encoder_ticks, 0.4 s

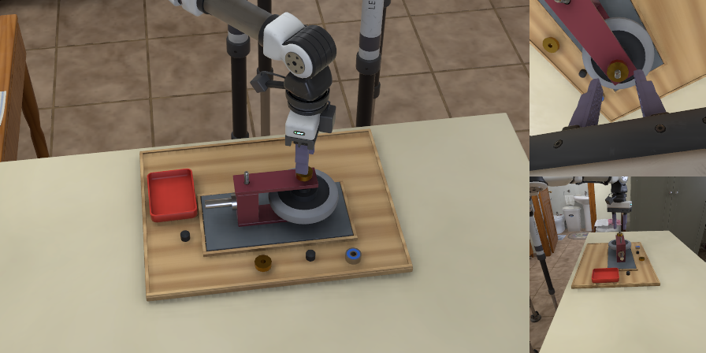R joints 40 110 -88 102 -70 87 154, 722 112 163, 1 0 -100, -100 3 -1, 40. Torso joints 602. Base. Camera 1763 281 1227, -67 -15 -73, -21 98 -1
2503,3305,1045,3209,1249,3041,3799,40,602,0,0,2048

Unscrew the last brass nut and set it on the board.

2504,3300,1038,3213,1245,3035,3807,40,602,0,0,2048
